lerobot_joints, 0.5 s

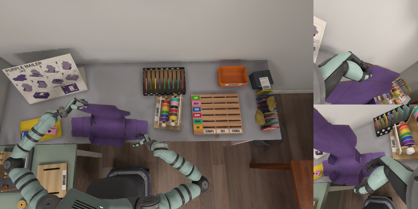R joints 25 66 -13 134 98 -72 122, 402 -147 990, -13 89 -43, 81 -15 -56, 57, tips 13 5 105, 18 74 105, 3 74 105. L joints 67 66 -52 94 142 -26 45, 594 114 1107, -10 -99 -13, -99 8 13, 0, tips 12 -32 104, 18 -41 105, 4 -43 105. Torso joints 228. Base. Camera 276 -281 2206, 27 0 -96, -2 -100 -1
{"right_j1.pos": 24.9, "right_j2.pos": 66.4, "right_j3.pos": -12.9, "right_j4.pos": 134.3, "right_j5.pos": 98.3, "right_j6.pos": -71.7, "right_j7.pos": 122.0, "right_grip.pos": 70, "right_thumb_x.pos": 12.6, "right_thumb_y.pos": 4.8, "right_thumb_z.pos": 104.6, "right_index_x.pos": 18.2, "right_index_y.pos": 73.9, "right_index_z.pos": 105.2, "right_middle_x.pos": 3.5, "right_middle_y.pos": 74.0, "right_middle_z.pos": 105.0, "left_j1.pos": 66.9, "left_j2.pos": 66.2, "left_j3.pos": -51.9, "left_j4.pos": 94.0, "left_j5.pos": 142.0, "left_j6.pos": -26.3, "left_j7.pos": 45.4, "left_grip.pos": 0, "left_thumb_x.pos": 11.7, "left_thumb_y.pos": -31.8, "left_thumb_z.pos": 104.2, "left_index_x.pos": 17.8, "left_index_y.pos": -41.1, "left_index_z.pos": 105.1, "left_middle_x.pos": 4.4, "left_middle_y.pos": -42.7, "left_middle_z.pos": 105.3, "t1.pos": 228.3, "forward.pos": 0.0, "left.pos": 0.0, "turn_left.pos": 0.0}

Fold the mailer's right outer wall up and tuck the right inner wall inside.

{"right_j1.pos": 11.6, "right_j2.pos": 59.2, "right_j3.pos": -7.4, "right_j4.pos": 136.3, "right_j5.pos": 80.4, "right_j6.pos": -62.3, "right_j7.pos": 99.9, "right_grip.pos": 70, "right_thumb_x.pos": 12.6, "right_thumb_y.pos": 4.7, "right_thumb_z.pos": 104.6, "right_index_x.pos": 18.2, "right_index_y.pos": 74.1, "right_index_z.pos": 105.1, "right_middle_x.pos": 3.5, "right_middle_y.pos": 74.1, "right_middle_z.pos": 105.0, "left_j1.pos": 72.3, "left_j2.pos": 57.2, "left_j3.pos": -59.6, "left_j4.pos": 76.2, "left_j5.pos": 143.6, "left_j6.pos": -37.9, "left_j7.pos": 59.1, "left_grip.pos": 0, "left_thumb_x.pos": 14.9, "left_thumb_y.pos": -54.0, "left_thumb_z.pos": 94.5, "left_index_x.pos": 16.0, "left_index_y.pos": -27.3, "left_index_z.pos": 99.2, "left_middle_x.pos": 4.3, "left_middle_y.pos": -34.5, "left_middle_z.pos": 101.0, "t1.pos": 228.9, "forward.pos": -0.1, "left.pos": 0.0, "turn_left.pos": 0.0}
